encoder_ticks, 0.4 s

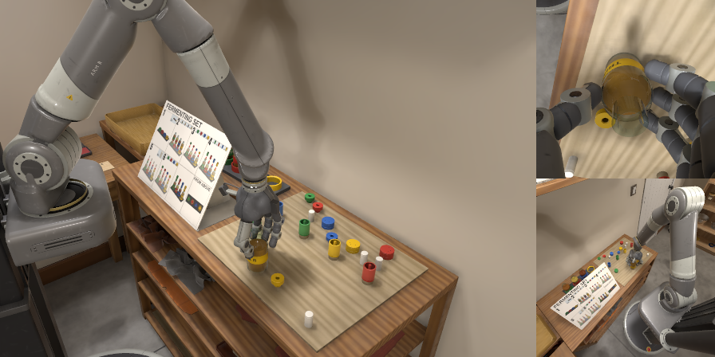R joints 20 30 7 125 -11 27 -50, 488 -96 93, 4 3 -100, 84 54 5, 51, tips 0 -37 176, 30 27 178, 0 38 179, -30 28 178. Torso joints 810. Base. Camera 140 -897 796, 37 78 -50, 91 -42 1
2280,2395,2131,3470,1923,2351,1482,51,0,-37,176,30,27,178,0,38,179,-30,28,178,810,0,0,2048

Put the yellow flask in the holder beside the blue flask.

2279,2396,2131,3470,1924,2350,1483,34,0,-1,163,30,11,172,0,8,171,-30,12,173,810,0,0,2048
